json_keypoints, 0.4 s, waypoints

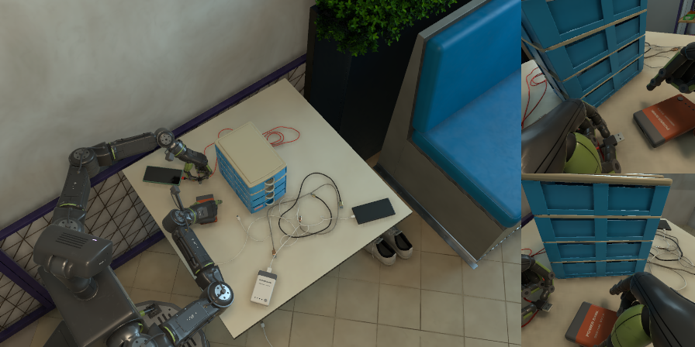R 496 190 46, 25 49 -83, 90 -43 1, 63, tips 15 -7 125, 15 100 126, 6 43 74, -10 40 66, -21 39 60. L 539 302 26, -22 -39 -89, -88 48 0, 4, tips 18 -33 107, 18 -59 108, 6 -44 66, -10 -41 59, -22 -41 53. Base. Camera 157 -679 1812, 28 42 -86, 81 -59 -2
{"right": {"points": [466.4, 130.7, 145.5, 458.2, 207.8, 44.9, 533.6, 172.3, 46.1], "thumb": [15.5, -6.7, 124.7], "index": [15.1, 99.9, 125.6], "middle": [5.9, 43.3, 74.4], "ring": [-9.7, 39.9, 65.6], "little": [-21.5, 39.2, 59.8]}, "left": {"points": [564.8, 348.9, 133.0, 528.2, 307.6, 25.8, 549.2, 296.1, 25.7], "thumb": [18.2, -32.7, 106.5], "index": [18.5, -59.1, 108.4], "middle": [6.5, -44.2, 65.7], "ring": [-9.8, -41.4, 59.0], "little": [-21.9, -40.6, 53.1]}, "base": [0.0, 0.0, 0.000]}

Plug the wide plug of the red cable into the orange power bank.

{"right": {"points": [466.4, 130.1, 145.4, 458.1, 207.1, 44.8, 533.3, 171.8, 45.8], "thumb": [15.4, -6.0, 124.1], "index": [15.1, 100.0, 125.8], "middle": [5.8, 43.3, 74.5], "ring": [-9.7, 39.8, 65.6], "little": [-21.1, 39.3, 59.2]}, "left": {"points": [564.1, 339.9, 125.5, 528.9, 297.8, 18.3, 546.4, 288.1, 18.3], "thumb": [19.0, -34.8, 105.5], "index": [19.2, -55.0, 106.4], "middle": [6.5, -44.4, 65.5], "ring": [-9.9, -41.5, 59.2], "little": [-21.7, -40.6, 53.1]}, "base": [0.1, 0.0, 0.000]}
